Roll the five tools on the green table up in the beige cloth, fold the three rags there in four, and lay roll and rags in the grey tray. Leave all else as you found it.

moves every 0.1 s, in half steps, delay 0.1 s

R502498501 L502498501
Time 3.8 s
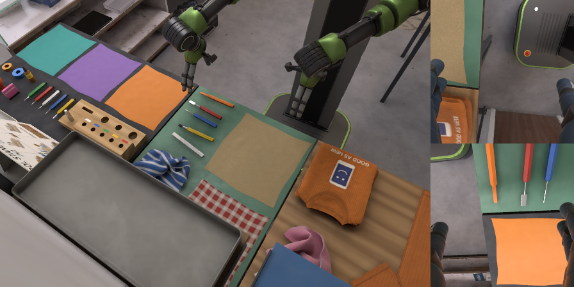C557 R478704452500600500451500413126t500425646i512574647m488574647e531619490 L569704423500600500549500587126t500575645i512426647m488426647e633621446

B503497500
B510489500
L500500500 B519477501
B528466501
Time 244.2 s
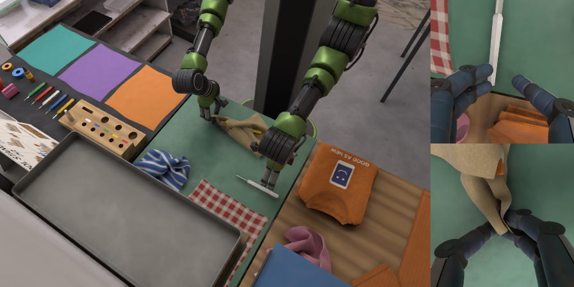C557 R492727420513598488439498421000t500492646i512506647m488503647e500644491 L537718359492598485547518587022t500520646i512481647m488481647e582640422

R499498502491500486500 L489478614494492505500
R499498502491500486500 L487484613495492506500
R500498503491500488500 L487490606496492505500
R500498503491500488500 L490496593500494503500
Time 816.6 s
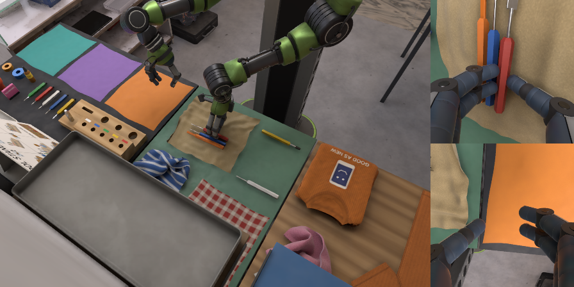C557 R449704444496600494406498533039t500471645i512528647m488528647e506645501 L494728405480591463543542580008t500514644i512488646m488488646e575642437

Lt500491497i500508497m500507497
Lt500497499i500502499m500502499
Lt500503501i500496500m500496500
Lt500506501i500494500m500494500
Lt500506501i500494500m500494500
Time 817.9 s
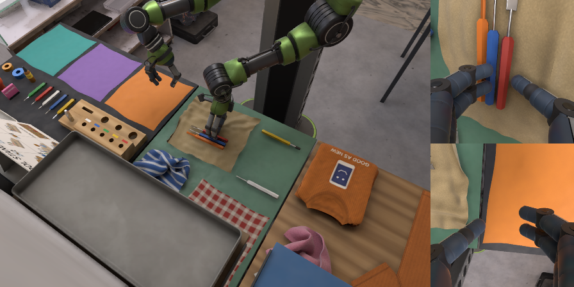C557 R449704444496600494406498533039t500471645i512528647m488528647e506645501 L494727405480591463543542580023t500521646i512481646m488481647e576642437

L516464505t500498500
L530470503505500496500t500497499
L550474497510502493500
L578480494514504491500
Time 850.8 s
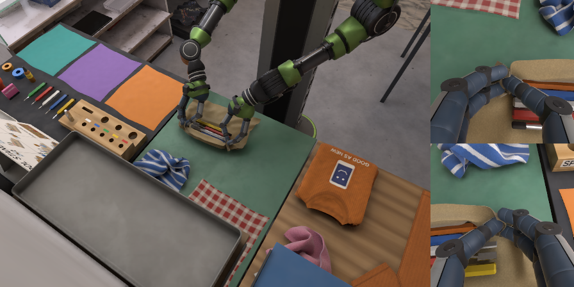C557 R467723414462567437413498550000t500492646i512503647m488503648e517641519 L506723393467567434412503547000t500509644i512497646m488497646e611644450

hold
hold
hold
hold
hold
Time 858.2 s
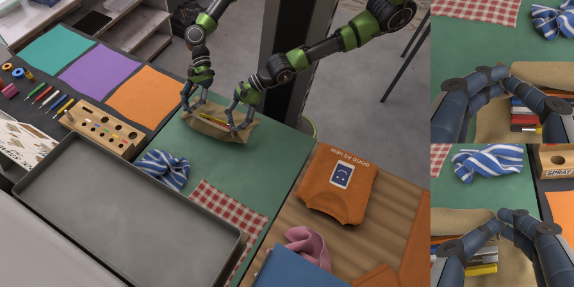C557 R470713422460562433413498550000t500492646i512503647m488503648e525637527 L511713400464562430412502547000t500509644i512497646m488497646e621642451

hold
R494500491506500495500 L497500490506498495500
R489500482514500491500 L492500481514498491500
R485500474521500489500 L485500474521500489500
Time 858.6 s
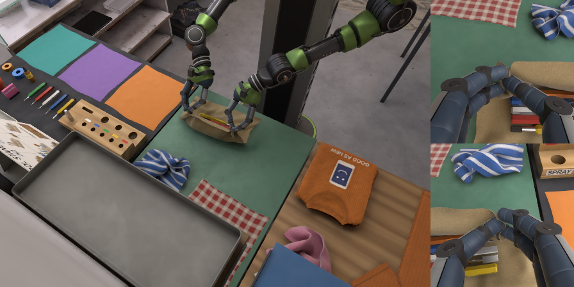C557 R470713421460564434413498550000t500492646i512503647m488503648e524638526 L510713399466564431412503546000t500509644i512497646m488497646e620642451

R485502471524502488500 L481502473525500487500
R485504471525500487500 L481502473525500487500
R483504470525500487500 L482504471525500487500
R483506470526500485500 L483506470525500487500
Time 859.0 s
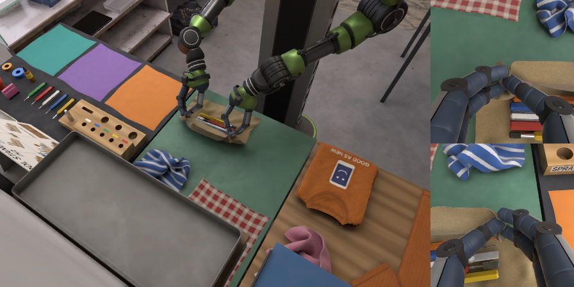C557 R468714416466575444413498550000t500492646i512503647m488503648e518641520 L507714395471575441412503547000t500509644i512497646m488497646e613644451

R484510468528500483500 L484510468528500483500
R483514467529500482500 L483514467530500483500
R483516467530500483500 L483516467530500483500
R481518468530500483500 L481520468530500483500
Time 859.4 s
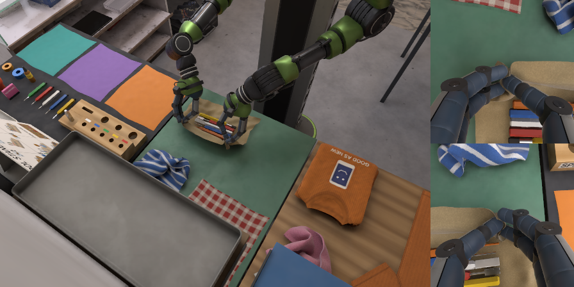C557 R465716411474586457413498550000t500492646i512503647m488503648e510644510 L504716389478587455412503548000t500509644i512497646m488497646e602645447

R483520470530500483500 L485520471529500482500
R485520474529500485500 L486518472528500483500
R487518475526500485500 L487518475526500485500
R487518478525500487500 L487518478525500487500
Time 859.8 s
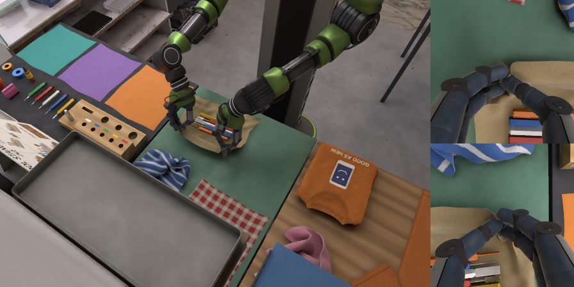C557 R462720406482595473413498549000t500492646i512503647m488503648e502645498 L502720384488595470413504548000t500509644i512497646m488497646e591644439

R489518479522500487500 L489520479522498487500
R490520480522500487500 L490520480522500487500
R492520481522500487500 L492522481522500487500
R492520484521500489500 L492520484521500489500
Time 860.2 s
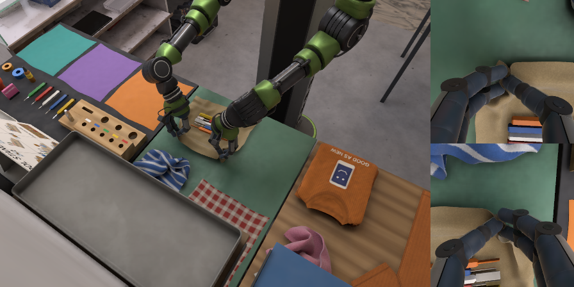C557 R460724402490599487413498549000t500492646i512503647m488503648e494644486 L500724381495599484413504549000t500509644i512497646m488497646e581642431

R494520488517500490500 L494520488518500489500
R496520492516500492500 L496520492516500492500
R498518493513500492500 L498518493513500492500
R498512496509500494500 L500512497509500494500
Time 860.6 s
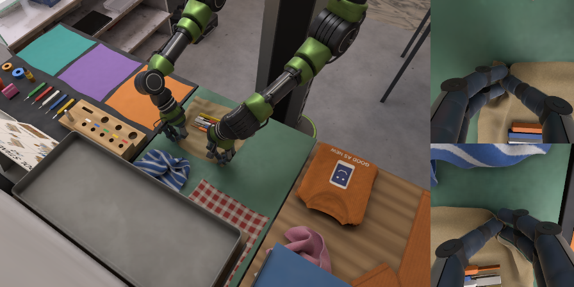C557 R459728400496600498413498549000t500492646i512503647m488503648e489642477 L498728379501600495413503549000t500509644i512497646m488497646e574639424

R501504498505500496500
hold
hold
hold
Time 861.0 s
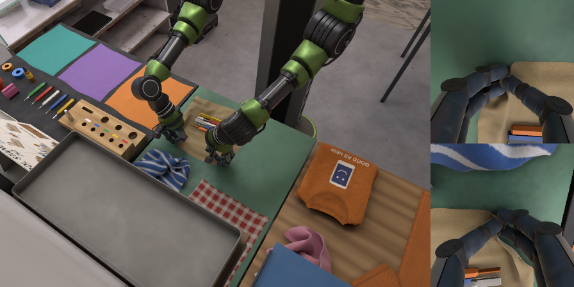C557 R458729400498600501413498549000t500492646i512503647m488503648e487641475 L498729378504600498413504549000t500509644i512497646m488497646e572638422

hold
Lt500492496i500504497m500504497
Lt500501500i500494500m500494500
Lt500508501i500488501m500488501
Lt500509502i500487501m500487501
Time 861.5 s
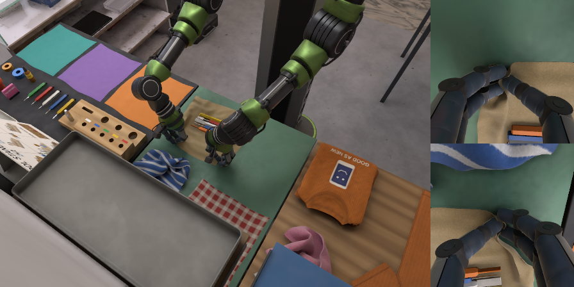C557 R458729400498600501413498549000t500492646i512503647m488503648e487641475 L498729378504600498413504549000t500510644i512493646m488493646e572638422

Lt500508502
Li500496500m500496500
Li500499500m500499500
Lt500502500
hold
Lt500502500
hold
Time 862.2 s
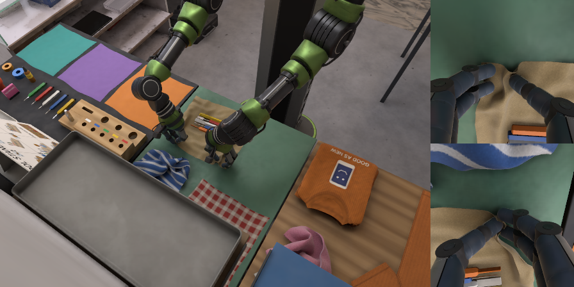C557 R458729400498600501413498549000t500492646i512503647m488503648e487641475 L498729378503600498413504549016t500517645i512484646m488484646e572638422

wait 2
L502484501500502500500t500507500i500495500m500495500
L502470501500506500500t500517500i500487500m500487500
L500462500498508499500t500514500
L500462500500510497500t500507500
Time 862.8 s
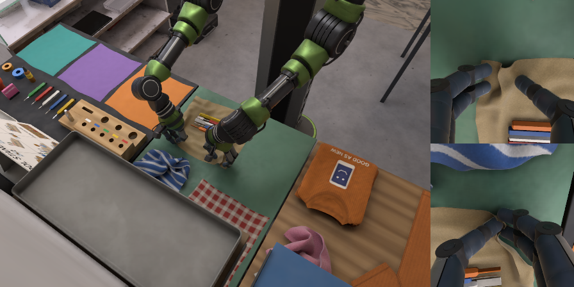C557 R458729400498600501413498549000t500492646i512503647m488503648e487641475 L498726378503600498414504552038t500530645i512475647m488475647e573639423

L502466501500510497500
L502472501500512497500
L502478504498518499500t500499500
L501484508496526502500
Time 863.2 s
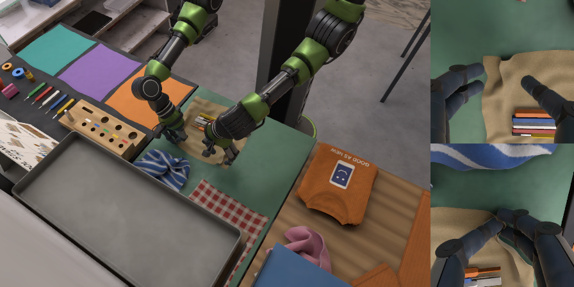C557 R458729400498600501413498549000t500492646i512503647m488503648e487641475 L498721378505600497419505558043t500531645i512471647m488471647e573639423

L504486515496530502500
L507488520496532502500
L508488526496532502500
L507490530495534504500
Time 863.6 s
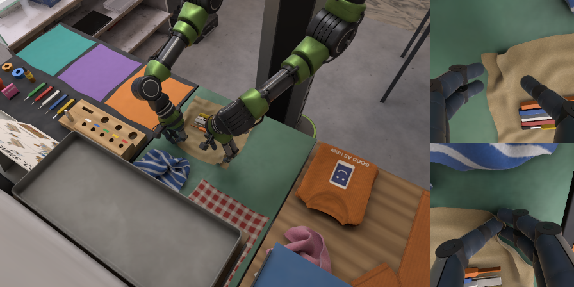C557 R458729400498600501413498549000t500492646i512503647m488503648e487641475 L499719381503600494431506572042t500530645i512471646m488471647e574640425

L506490535495534504500
L508492539496534502500
L510492543496532502500
L509492544496532502500
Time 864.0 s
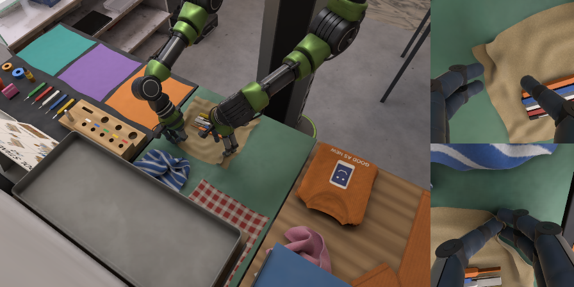C557 R458729400498600501413498549000t500492646i512503647m488503648e487641475 L500717387499600491447508584042t500530645i512471646m488471647e577641429

L509494544496532502500
L507496543496534502500
L507498540498532503500
L505498539498532503500
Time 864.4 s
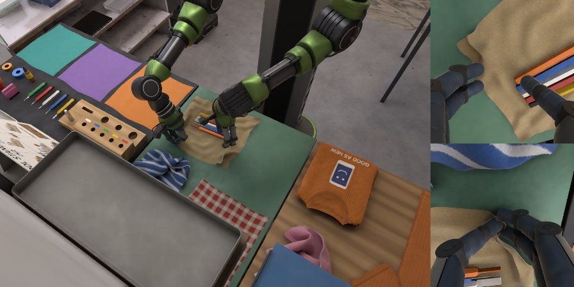C557 R458729400498600501413498549000t500492646i512503647m488503648e487641475 L501717395496599488464509593042t500530645i512471646m488471647e580642432

L504498538497532500500
L505500536497532498500
L502500537497532498500
L503502535497532498500
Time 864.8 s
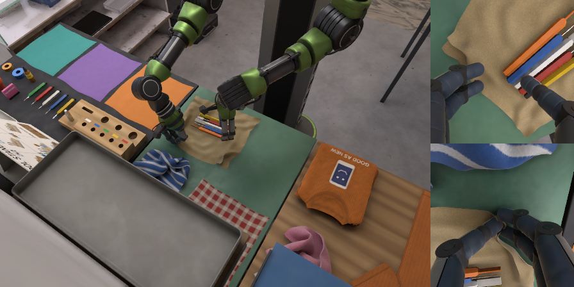C557 R458729400498600501413498549000t500492646i512503647m488503648e487641475 L501717401494599488482511598042t500530645i512471646m488471647e581643434

L501502536498532496500
L502504537498532496500
L499504537498530496500
L498506539498530496500
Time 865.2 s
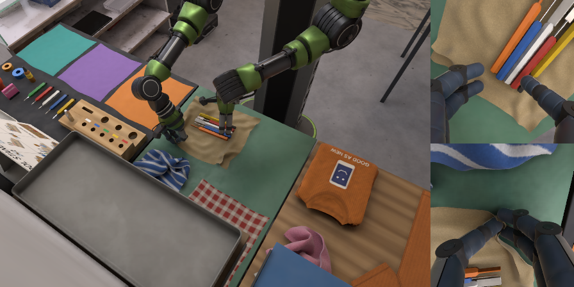C557 R458729400498600501413498549000t500492646i512503647m488503648e487641475 L501717407493599487502513599042t500530645i512471646m488471647e580643435

L498506539498530496500
L498508539498532496500
L498510539497532498500
L498510539495532496500
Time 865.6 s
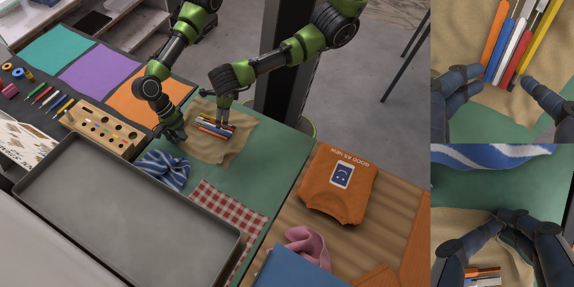C557 R458729400498600501413498549000t500492646i512503647m488503648e487641475 L501719414493599487521514597042t500530645i512471646m488471647e579642436

L495510539496532495500
L495512539498532496500
L494514541498530496500
L497514538498528496500
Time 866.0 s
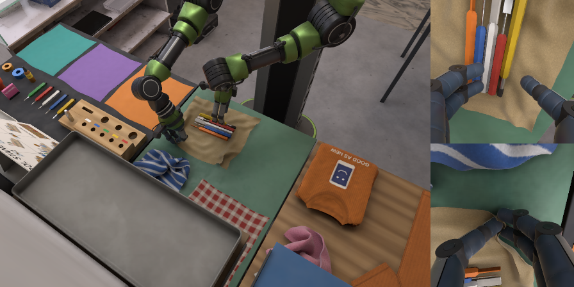C557 R458729400498600501413498549000t500492646i512503647m488503648e487641475 L500721420493599486539515591042t500530645i512471646m488471647e576642438

L497508528498520499500
hold
L502500504500504500500
hold
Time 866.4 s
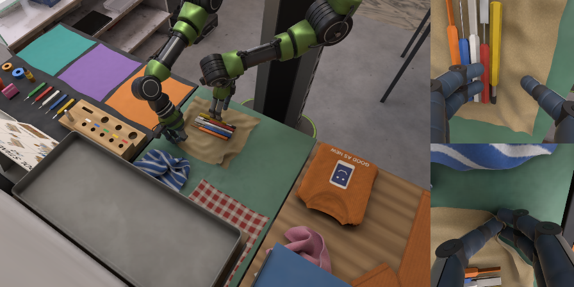C557 R458729400498600501413498549000t500492646i512503647m488503648e487641475 L499722424493599486547516587042t500530645i512471646m488471647e575642438

hold
L500506503503498500500
L499514504504496498500
L498518506507496498500
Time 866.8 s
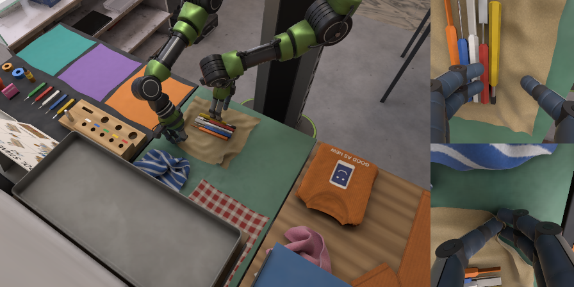C557 R458729400498600501413498549000t500492646i512503647m488503648e487641475 L499723424493599487547514587042t500530645i512471646m488471647e574642438

L499518504508496496500
L500514503
L502512501507498498500
L502510501505500496500
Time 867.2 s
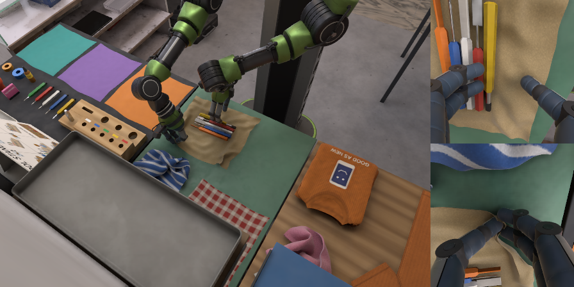C557 R458729400498600501413498549000t500492646i512503647m488503648e487641475 L499726425495599491545510589042t500530645i512471646m488471647e572641437

L500508500505500496500
L500506497504500498500
L500506497
L501506496503500500500
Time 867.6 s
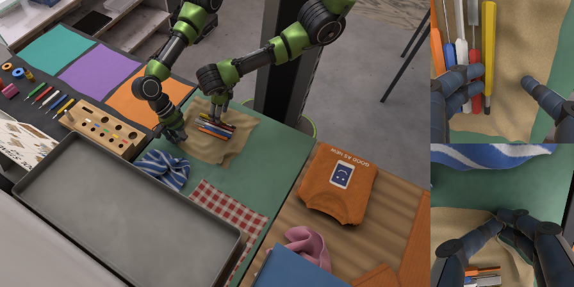C557 R458729400498600501413498549000t500492646i512503647m488503648e487641475 L498728424497600494545507589042t500530645i512471646m488472646e569640436

L499506494504500498500
L498504493
L498504496m500499501
L500504497
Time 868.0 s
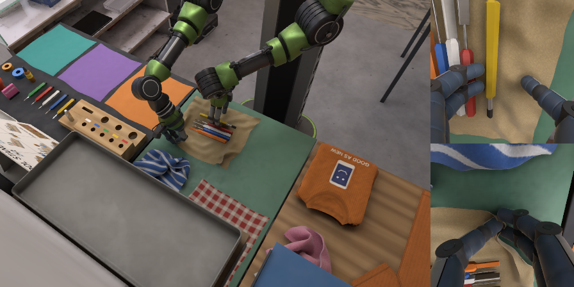C557 R458729400498600501413498549000t500492646i512503647m488503648e487641475 L498729423498600496545505589042t500530645i512471646m488471646e567639435

L501504498
L500502497
L500504497
L500504497500500500500m500501499
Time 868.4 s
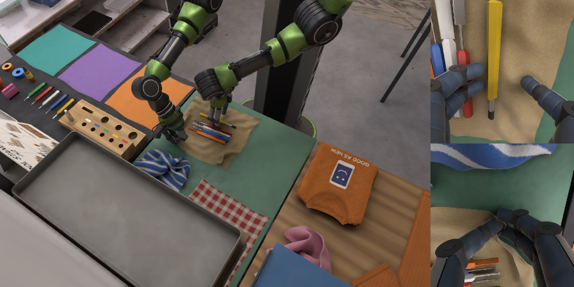C557 R458729400498600501413498549000t500492646i512503647m488503648e487641475 L497729423498600496545505589042t500530645i512471646m488470647e566638434

R500500500
hold
hold
R502498501
